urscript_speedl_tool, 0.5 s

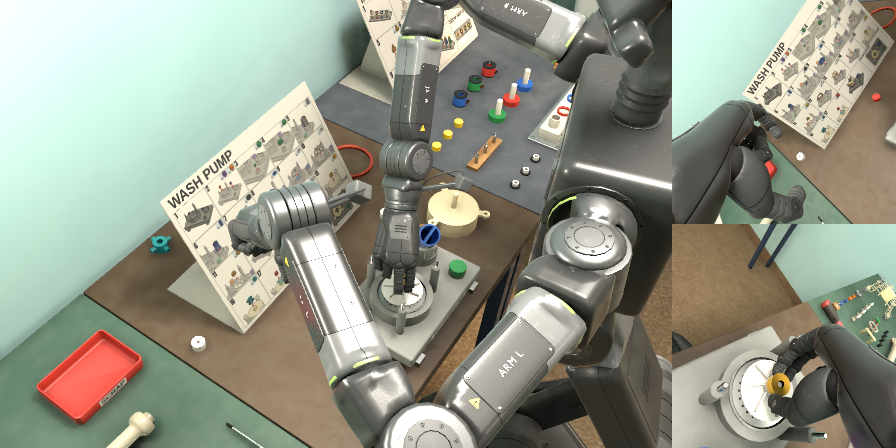R 128 1001 816, 0 100 -1, -12 0 -99, 19, tips 13 28 124, 23 62 124, 7 62 125, -9 40 59, -21 39 53. L -84 784 676, 0 100 1, 49 1 -87, 41, tips 15 -8 117, 15 -85 118, 6 -43 74, -10 -40 66, -21 -39 59. Base. Camera 1927, 0 72 69, 100 -1 0

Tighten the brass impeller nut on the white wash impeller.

speedl(in_tool([-0.002, 0.000, 0.000, -0.01, 0.00, 1.02]), a=5) # right
rq_move(245) # right
set_thumb([0.000, 0.002, 0.000]) # right
set_index([0.000, 0.000, 0.000]) # right
set_middle([0.000, 0.000, 0.000]) # right
set_ring([-0.002, 0.002, -0.004]) # right
set_little([-0.001, 0.002, -0.002]) # right
speedl(in_tool([0.000, 0.001, 0.000, 0.00, 0.00, 0.00]), a=5) # left
rq_move(146) # left
set_thumb([0.000, 0.000, 0.000]) # left
set_index([0.000, 0.000, 0.000]) # left
set_middle([0.000, 0.000, 0.000]) # left
set_ring([0.000, 0.000, 0.000]) # left
set_little([0.000, 0.000, 0.000]) # left
set_base([0.000, 0.000, 0.000])
